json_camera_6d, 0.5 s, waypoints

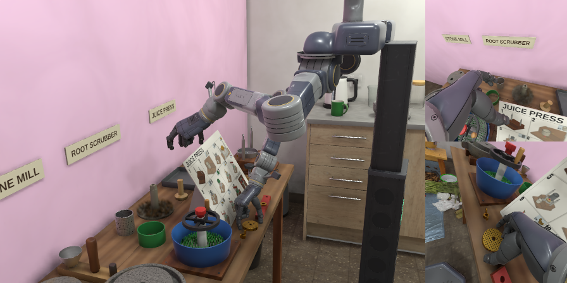R 137 299 1387, 15 99 7, -89 17 -42, 50, tips 15 2 125, 15 91 125, 6 44 74, -10 40 66, -22 39 60. L -88 5 1277, -10 68 72, 96 -12 24, 86, tips 15 4 124, 24 -97 126, 6 -97 126, -10 -40 66, -21 -39 59. Base. Camera 725, -4 -95 -30
{"right": {"position": [0.137, 0.299, 1.387], "rotation": [0.424, 0.002, -0.905, -0.893, 0.169, -0.418], "gripper": 0.050, "thumb": [0.015, 0.002, 0.125], "index": [0.015, 0.091, 0.125], "middle": [0.006, 0.044, 0.074], "ring": [-0.010, 0.040, 0.066], "little": [-0.022, 0.039, 0.060]}, "left": {"position": [-0.088, 0.005, 1.277], "rotation": [-0.251, -0.720, 0.647, 0.963, -0.115, 0.245], "gripper": 0.086, "thumb": [0.015, 0.004, 0.124], "index": [0.024, -0.097, 0.126], "middle": [0.006, -0.097, 0.126], "ring": [-0.010, -0.040, 0.066], "little": [-0.021, -0.039, 0.059]}, "base": [0.000, 0.000, 0.000]}

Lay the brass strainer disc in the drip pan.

{"right": {"position": [0.136, 0.299, 1.385], "rotation": [0.424, 0.002, -0.905, -0.893, 0.169, -0.418], "gripper": 0.040, "thumb": [0.015, 0.010, 0.124], "index": [0.015, 0.080, 0.125], "middle": [0.006, 0.044, 0.075], "ring": [-0.010, 0.040, 0.066], "little": [-0.021, 0.039, 0.060]}, "left": {"position": [-0.089, 0.005, 1.277], "rotation": [-0.251, -0.720, 0.647, 0.963, -0.115, 0.245], "gripper": 0.086, "thumb": [0.015, 0.004, 0.124], "index": [0.024, -0.097, 0.126], "middle": [0.006, -0.097, 0.125], "ring": [-0.010, -0.041, 0.066], "little": [-0.021, -0.039, 0.060]}, "base": [0.000, 0.000, 0.000]}
